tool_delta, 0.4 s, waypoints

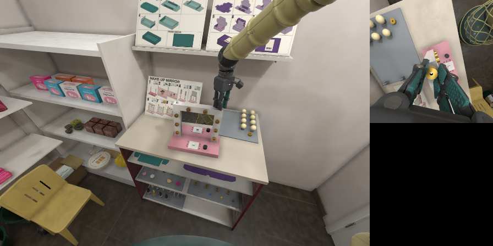R 179 387 627, 0 100 0, -79 0 -62, 22. Base. Camera 677, 0 63 78, 100 0 0

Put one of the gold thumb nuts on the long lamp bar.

R499501501500500442515 B500500500
